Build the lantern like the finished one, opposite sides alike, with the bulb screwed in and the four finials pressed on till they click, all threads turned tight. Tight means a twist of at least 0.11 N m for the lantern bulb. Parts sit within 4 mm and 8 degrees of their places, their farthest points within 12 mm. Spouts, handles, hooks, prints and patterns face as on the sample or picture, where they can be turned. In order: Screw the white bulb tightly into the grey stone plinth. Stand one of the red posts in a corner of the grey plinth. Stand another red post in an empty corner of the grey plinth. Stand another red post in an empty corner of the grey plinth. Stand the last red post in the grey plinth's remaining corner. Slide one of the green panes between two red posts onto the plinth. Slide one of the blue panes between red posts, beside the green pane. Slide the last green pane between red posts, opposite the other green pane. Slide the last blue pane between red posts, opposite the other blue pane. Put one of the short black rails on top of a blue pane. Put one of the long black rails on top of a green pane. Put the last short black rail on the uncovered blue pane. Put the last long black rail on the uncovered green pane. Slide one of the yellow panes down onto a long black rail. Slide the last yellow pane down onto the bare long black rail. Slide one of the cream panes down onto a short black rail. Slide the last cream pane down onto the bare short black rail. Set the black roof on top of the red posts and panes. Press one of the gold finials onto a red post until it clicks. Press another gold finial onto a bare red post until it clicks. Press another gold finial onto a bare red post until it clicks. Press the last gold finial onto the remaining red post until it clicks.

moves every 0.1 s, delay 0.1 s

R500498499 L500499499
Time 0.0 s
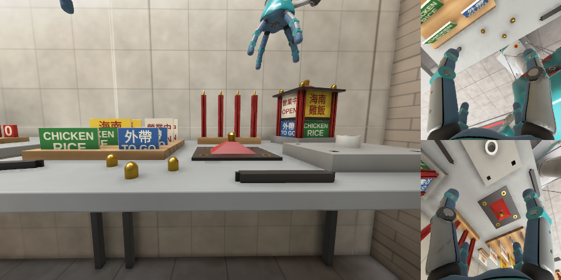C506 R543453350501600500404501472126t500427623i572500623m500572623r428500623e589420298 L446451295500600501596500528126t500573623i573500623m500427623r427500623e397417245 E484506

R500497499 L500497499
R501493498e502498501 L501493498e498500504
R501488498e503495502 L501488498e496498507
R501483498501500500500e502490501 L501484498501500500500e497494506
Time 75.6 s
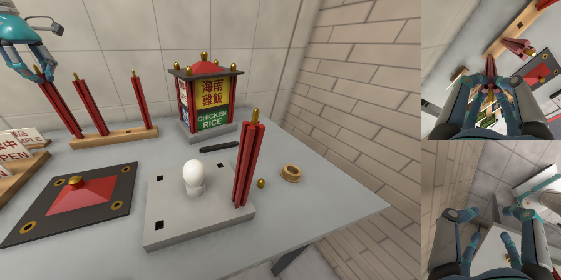C535 R621545276500600501400500507055t500466623i534500623m500534623r466500623e641456216 L386516350500600500596500528013t500513623i514500622m500486622r487500622e367452280 E515535

L534487473
L540497468e497492491
L541500467499500500500
L542502466
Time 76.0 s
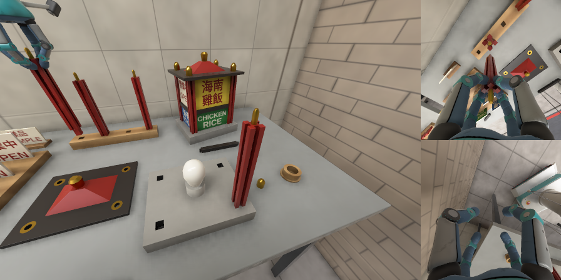C535 R621545276500600501400500507055t500466623i534500623m500534623r466500623e641456216 L398511341500600500596500528013t500513623i514500622m500486622r487500622e366449277 E515535

L541502466
L541502466
L541502467500500500500
L541502467
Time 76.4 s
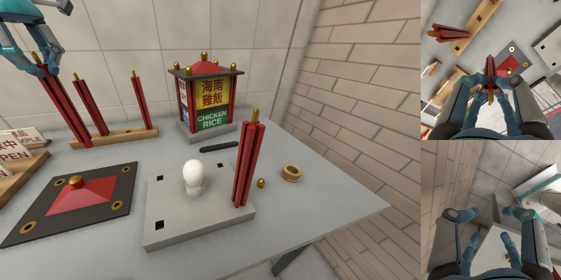C535 R621545276500600501400500507055t500466623i534500623m500534623r466500623e641456216 L419513326500600500596500527013t500513623i514500622m500486622r487500622e367448278 E515535

L541501467i467501473r533501473
L541502467i467501473r533501473e516497520
L541502467499500500500i467501473r533501473
L541501467i467501474r533501474
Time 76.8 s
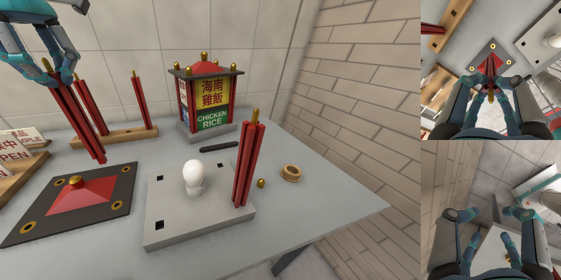C535 R621545276500600501400500507055t500466623i534500623m500534623r466500623e641456216 L437514312500600500596500527013t500513623i514500622m500486622r487500622e373447286 E515535

L541502467i467501474r533501474
L540502467i467502473r533502473
L540502467i467502473r533502473
L538501470500499500500i467502473r533502473e545498530
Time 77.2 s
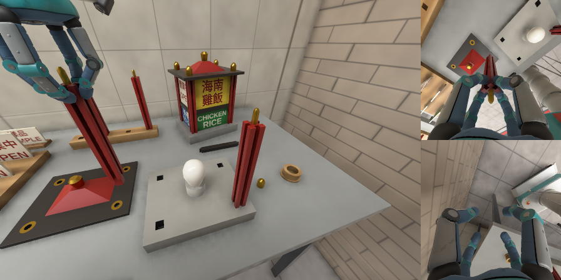C535 R621545276500600501400500507055t500466623i534500623m500534623r466500623e641456216 L453515300500600500596500527013t500513623i514500622m500486622r487500622e382448296 E515535

L535501473i467502474r533502474
L526503479i467502474r533502474
L516504486i467502474r533502474
L507502493500500500500i467502473r533502473
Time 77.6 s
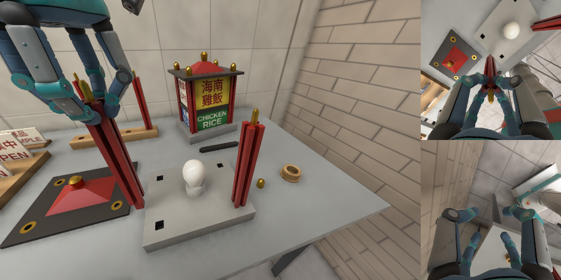C535 R621546276500600501400500507055t500466623i534500623m500534623r466500623e641456216 L469517288500600500596500528013t500513623i514500622m500486622r487500622e402448308 E515535

Li467502474r533502474
Li467502474r533502474
Li467502474r533502474
L500498499t500474481i467502474r533502474
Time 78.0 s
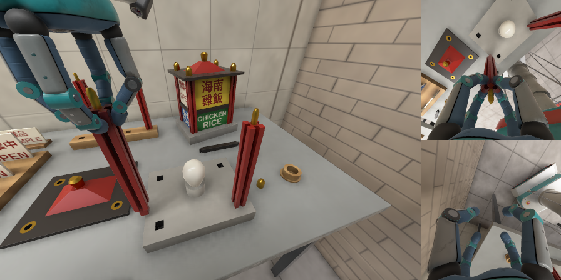C535 R621546276500600501400500507055t500466623i534500623m500534623r466500623e641456216 L470518287500600500596500528013t500513623i514500622m500486622r487500622e404448309 E515535

L504499496i467502474r533502474
L509500492500500499500i467502474r533502474
L513501490i467502474r533502474
L513501489500500499500i467502474r533502474
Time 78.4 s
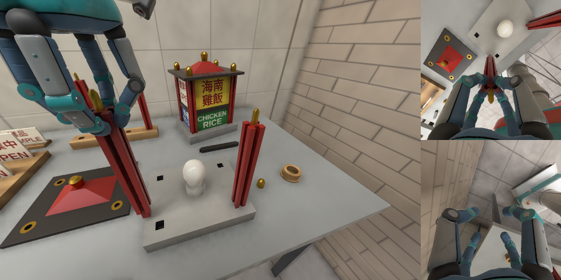C535 R621546276500600501400500507055t500466623i534500623m500534623r466500623e641456216 L473518285501600500596499528013t500513623i514500622m500486622r487500622e408449311 E515535

L510502492i467503474r533503474
L506503495i467503474r533503474
Li467503474r533503474
L500500499i467503474r533503474
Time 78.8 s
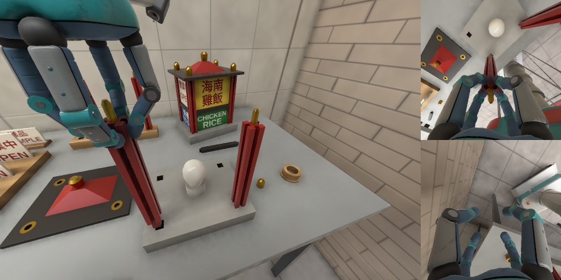C535 R621546276500600501400500507055t500466623i534500623m500534623r466500623e641456216 L477519282501600500596499528013t500513623i514500622m500486622r487500622e413450312 E515535

Li467503474m500532475r533503474
Li467503474r533503474
L500499499i467503474r533503474
L500501499i467503474r533503474
L500503499i467503474r533503474
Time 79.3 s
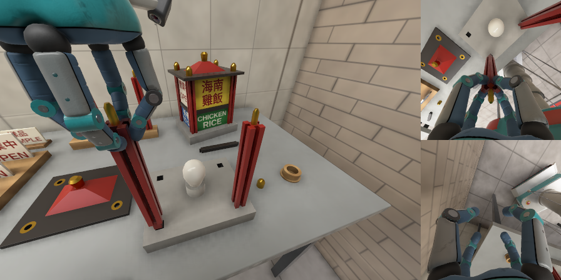C535 R621546276500600501400500507055t500466623i534500623m500534623r466500623e641456216 L477520282501600500596499528013t500513623i514500622m500486622r487500622e413450312 E515535

L499504499i467503474r533503474
L499504499i467503474r533503474
L499505499i467503474r533503474
L500507500500499500500i467503474r533503474
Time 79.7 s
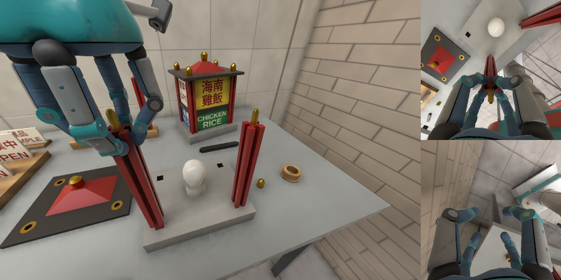C535 R621546276500600501400500507055t500466623i534500623m500534623r466500623e641456216 L477522282502600500596498528013t500513622i513500622m500486622r487500622e413451313 E515535

L500508500i467503474r533503474
L499508499500500500500i467503474m500532476r533503474
L498509499i467503474r533503474
L499509499i467503474r533503474
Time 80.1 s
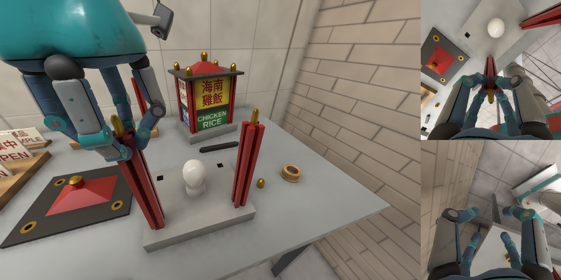C535 R621546276500600501400500507055t500466623i534500623m500534623r466500623e641456216 L477524282502600501596498528013t500513622i513500622m500486622r487500622e413453313 E515535

L499509499i467503474r533503474e501504502
L499510500i467503474r533503474e503503501
L499510500i467503474r533503474e501506502
L499509499i467503474r533503474
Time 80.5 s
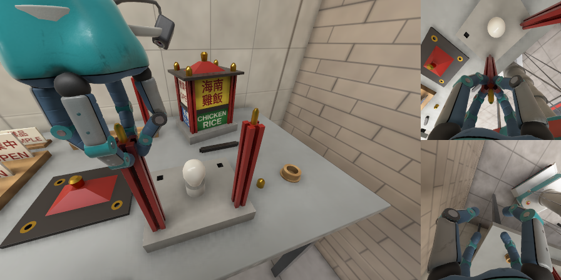C535 R621545276500600501400500507055t500466623i534500623m500534623r466500623e641456216 L477526282502600501596498528013t500512622i513500622m500486622r487500622e414453314 E515535

L499510499t500475482i467500473m500533473r533500473
L498512500
hold
L498511500
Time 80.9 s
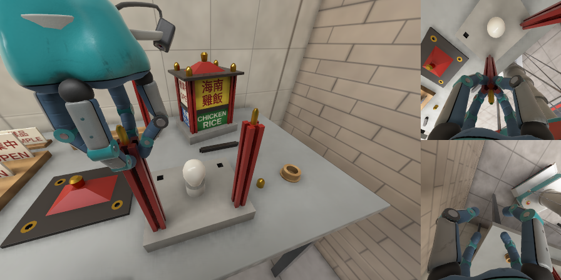C535 R621545276500600501400500507055t500466623i534500623m500534623r466500623e641456216 L477526282502600501596497528012t500512622i513500621m500487621r487500621e414454314 E515535

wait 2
L498507500
L498504500
L499500500
L499497500i468500475m500532475r532500475
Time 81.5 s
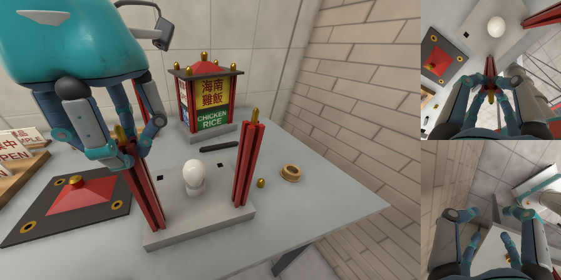C535 R621545276500600501400500507055t500466623i534500623m500534623r466500623e641456216 L477526282502600500596498528012t500512622i513500622m500487621r487500621e414453313 E515535

L499497500t500483489i476500484m500524484r524500484
Lt500499497i495500496m500505496r505500496
L500497499t500511501i510500501m500490501r490500501
Lt500513501i513500501m500488501r487500501
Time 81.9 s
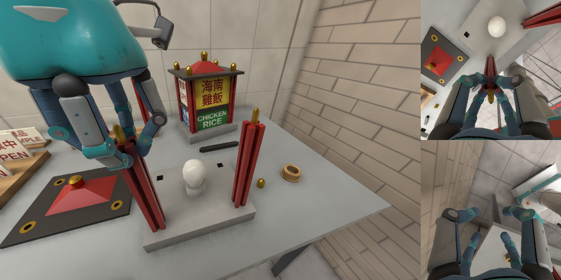C535 R621545276500600501400500507055t500466623i534500623m500534623r466500623e641456216 L477525282502600500596498528018t500516622i516500622m500484622r484500622e414453313 E515535

Lt500513501i513500501m500487501r487500501
Lt500506500i507500501m500493501r493500501
Lt500501500i502500500
Lm500500501r501500500
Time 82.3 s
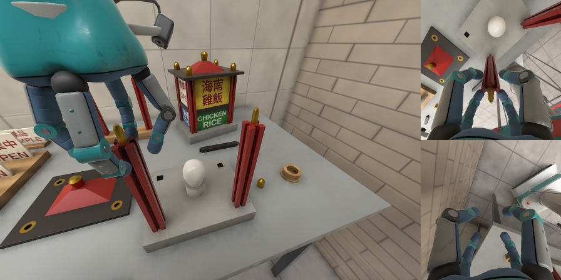C535 R621545276500600501400500507055t500466623i534500623m500534623r466500623e641456216 L477525282502600500596498528039t500526623i526500623m500474623r474500623e414453313 E515535

Li499500500m500501500r501500500
Lt500499500
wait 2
L500491499
L500481500
L499467501
